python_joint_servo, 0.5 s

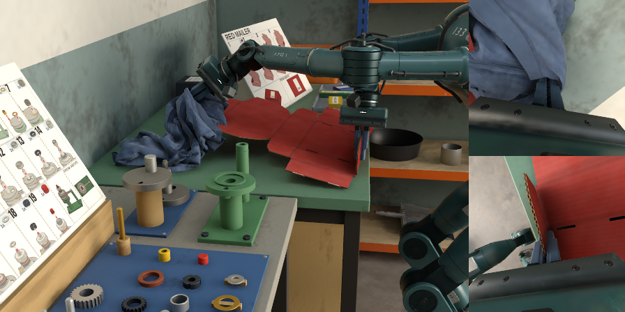R joints 82 -10 -89 87 -102 77 12, 342 197 25, 4 25 -97, 100 -8 2, 3. L joints 93 21 -95 53 59 -41 -28, 785 170 150, 83 -6 -56, 55 27 79, 3. Torso joints 286. Base. Camera 309 1572 523, 23 -91 -34, -97 -24 -3
right.servo_j([1.436, -0.170, -1.562, 1.523, -1.777, 1.345, 0.207])
right.gripper.move(0.003)
left.servo_j([1.619, 0.368, -1.660, 0.919, 1.038, -0.716, -0.493])
left.gripper.move(0.003)
torso.move(0.286)
base.move(0.000, 0.000, 0.000)

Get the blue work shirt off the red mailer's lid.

right.servo_j([1.429, -0.153, -1.562, 1.566, -1.768, 1.345, 0.221])
right.gripper.move(0.000)
left.servo_j([1.627, 0.327, -1.673, 0.846, 1.034, -0.674, -0.615])
left.gripper.move(0.000)
